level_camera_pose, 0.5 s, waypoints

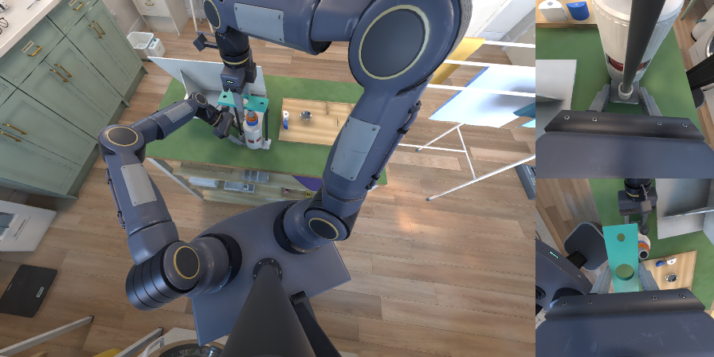R -75 407 424, 0 100 0, 24 0 97, 47. L -119 680 485, 69 70 -17, -24 0 -97, 51. Base. Camera 698, 0 92 38, 100 0 0
R481602356500600500524500597047 L470670371569570483476500403051 B500500500

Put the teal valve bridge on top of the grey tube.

R482604356500600500524500597037 L470670371569571483476500403041
